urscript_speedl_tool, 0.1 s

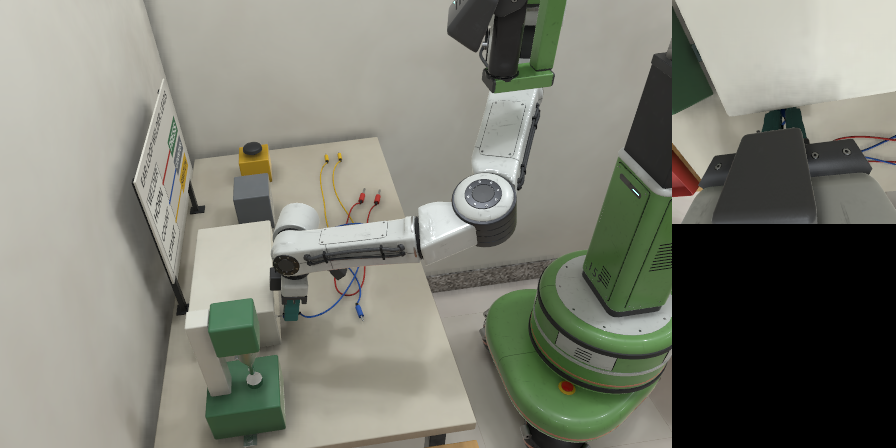R -152 856 731, -17 99 -3, -12 1 99, 11. Base. Camera 910, -4 65 76, 100 7 0

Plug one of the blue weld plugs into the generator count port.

speedl(in_tool([0.000, 0.000, 0.000, 0.00, 0.00, 0.00]), a=5)
rq_move(255)
set_base([0.000, 0.000, 0.00])
